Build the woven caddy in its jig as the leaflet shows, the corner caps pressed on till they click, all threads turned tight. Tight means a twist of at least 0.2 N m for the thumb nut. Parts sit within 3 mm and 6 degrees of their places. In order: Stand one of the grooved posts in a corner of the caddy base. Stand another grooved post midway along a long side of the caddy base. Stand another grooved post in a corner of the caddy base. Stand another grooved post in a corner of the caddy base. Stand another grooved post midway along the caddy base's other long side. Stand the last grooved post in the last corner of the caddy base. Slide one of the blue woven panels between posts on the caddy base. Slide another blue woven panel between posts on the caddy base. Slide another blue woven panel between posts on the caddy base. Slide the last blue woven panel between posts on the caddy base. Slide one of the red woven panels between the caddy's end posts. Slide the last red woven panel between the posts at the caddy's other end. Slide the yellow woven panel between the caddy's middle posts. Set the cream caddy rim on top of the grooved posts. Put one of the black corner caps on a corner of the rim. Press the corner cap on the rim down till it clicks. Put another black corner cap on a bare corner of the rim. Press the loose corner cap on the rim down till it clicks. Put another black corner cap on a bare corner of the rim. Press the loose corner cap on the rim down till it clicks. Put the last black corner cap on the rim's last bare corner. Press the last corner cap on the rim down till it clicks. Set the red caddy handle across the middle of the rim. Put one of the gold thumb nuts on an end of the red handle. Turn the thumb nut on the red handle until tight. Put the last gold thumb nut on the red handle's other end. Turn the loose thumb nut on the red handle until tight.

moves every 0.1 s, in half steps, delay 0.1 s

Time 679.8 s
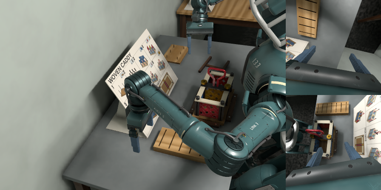C539 R548683539493583445401500512070e617637605 L486687424500600500463500407110e538650372

R510460526
R507470518
R503482512
R503488508
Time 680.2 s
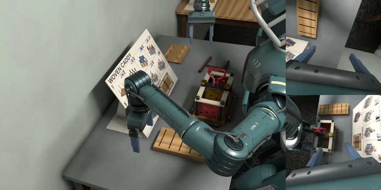C539 R550675544494583445401500511070e622636606 L486687424500600500463500407110e538650372

hold
hold
R500500500
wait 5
R500502500
hold
hold
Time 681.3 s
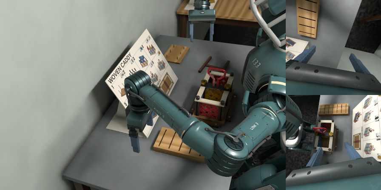C539 R551674545494583445401500511070e622637606 L486687424500600500463500407110e538650372

hold
hold
hold
hold
